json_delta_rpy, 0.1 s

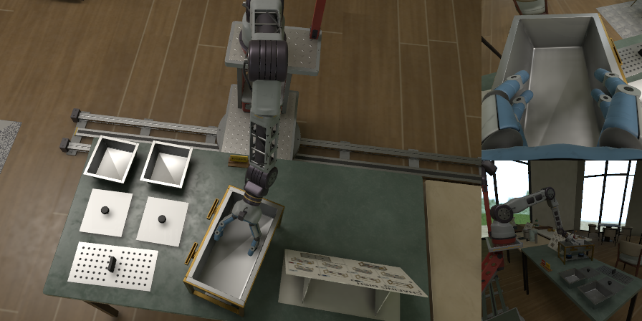R 849 2 192, 73 -24 -64, -29 -96 2, 102, tips 18 -59 147, 18 59 147, -18 59 147, -18 -59 147. Base. Camera 1267 83 1607, -45 -7 -89, -14 99 0

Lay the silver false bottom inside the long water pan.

{"arm": {"position": {"x": 2.0, "y": -12.7, "z": 15.7}, "rotation": {"roll": -0.3, "pitch": 1.8, "yaw": 0.4}, "grip": 0.75, "thumb": {"thumb_x": 0.0, "thumb_y": 3.0, "thumb_z": 0.0}, "index": {"index_x": 0.0, "index_y": -3.0, "index_z": 0.0}, "middle": {"middle_x": 0.0, "middle_y": -4.6, "middle_z": 0.0}, "ring": {"ring_x": 0.0, "ring_y": 4.6, "ring_z": 0.0}}}
